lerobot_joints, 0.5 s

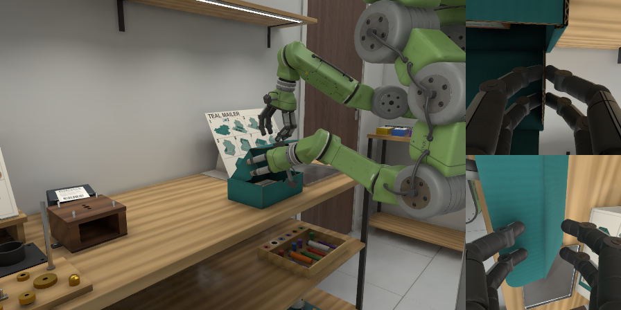R joints -32 -12 95 39 46 -141 82, 499 20 218, 27 -1 -96, 96 1 27, 40, tips 18 -28 146, 18 28 147, -18 28 146, -18 -28 146. L joints -22 -48 42 109 -23 -47 -40, 497 128 127, 93 2 -36, -2 100 -1, 0, tips 18 6 145, 18 -5 146, -18 -5 146, -18 7 146. Torso joints 706. Base. Camera -161 911 377, 68 -71 -20, -73 -69 -1
{"right_j1.pos": -32.1, "right_j2.pos": -11.8, "right_j3.pos": 95.4, "right_j4.pos": 39.3, "right_j5.pos": 45.5, "right_j6.pos": -141.2, "right_j7.pos": 82.1, "right_grip.pos": 31, "right_thumb_x.pos": 18.1, "right_thumb_y.pos": -27.6, "right_thumb_z.pos": 146.1, "right_index_x.pos": 18.4, "right_index_y.pos": 27.9, "right_index_z.pos": 146.6, "right_middle_x.pos": -18.4, "right_middle_y.pos": 27.6, "right_middle_z.pos": 146.2, "right_ring_x.pos": -18.4, "right_ring_y.pos": -27.7, "right_ring_z.pos": 146.2, "left_j1.pos": -22.4, "left_j2.pos": -48.5, "left_j3.pos": 42.0, "left_j4.pos": 108.6, "left_j5.pos": -22.7, "left_j6.pos": -47.2, "left_j7.pos": -40.2, "left_grip.pos": 0, "left_thumb_x.pos": 18.5, "left_thumb_y.pos": 6.5, "left_thumb_z.pos": 145.5, "left_index_x.pos": 18.4, "left_index_y.pos": -5.5, "left_index_z.pos": 145.7, "left_middle_x.pos": -18.4, "left_middle_y.pos": -5.4, "left_middle_z.pos": 146.0, "left_ring_x.pos": -18.4, "left_ring_y.pos": 6.6, "left_ring_z.pos": 146.0, "t1.pos": 706.0, "forward.pos": 0.0, "left.pos": 0.0, "turn_left.pos": 0.0}

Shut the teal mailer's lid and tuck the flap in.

{"right_j1.pos": -31.3, "right_j2.pos": -9.6, "right_j3.pos": 94.6, "right_j4.pos": 35.2, "right_j5.pos": 48.3, "right_j6.pos": -141.4, "right_j7.pos": 83.0, "right_grip.pos": 31, "right_thumb_x.pos": 18.1, "right_thumb_y.pos": -27.7, "right_thumb_z.pos": 146.1, "right_index_x.pos": 18.4, "right_index_y.pos": 28.0, "right_index_z.pos": 146.6, "right_middle_x.pos": -18.4, "right_middle_y.pos": 27.6, "right_middle_z.pos": 146.1, "right_ring_x.pos": -18.4, "right_ring_y.pos": -27.8, "right_ring_z.pos": 146.1, "left_j1.pos": -22.3, "left_j2.pos": -48.4, "left_j3.pos": 41.9, "left_j4.pos": 108.5, "left_j5.pos": -22.8, "left_j6.pos": -46.8, "left_j7.pos": -40.2, "left_grip.pos": 2, "left_thumb_x.pos": 18.5, "left_thumb_y.pos": 10.3, "left_thumb_z.pos": 145.3, "left_index_x.pos": 18.4, "left_index_y.pos": -8.9, "left_index_z.pos": 145.7, "left_middle_x.pos": -18.4, "left_middle_y.pos": -9.2, "left_middle_z.pos": 146.2, "left_ring_x.pos": -18.4, "left_ring_y.pos": 10.1, "left_ring_z.pos": 145.8, "t1.pos": 705.9, "forward.pos": 0.0, "left.pos": 0.1, "turn_left.pos": 0.0}
